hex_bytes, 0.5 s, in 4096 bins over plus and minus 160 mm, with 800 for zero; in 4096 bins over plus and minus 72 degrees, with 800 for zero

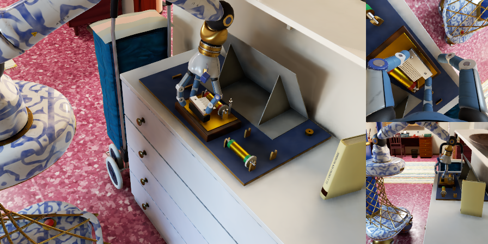R 50 714 908, -21 96 -19, -82 -7 57, 68, tips 0 -48 147, 29 17 146, -37 25 147. Base. Camera 801, 2 66 75, 100 -3 0

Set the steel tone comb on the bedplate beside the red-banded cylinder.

8168047B6800800800A368008258007BE7D67EF85D7F17F2800800800
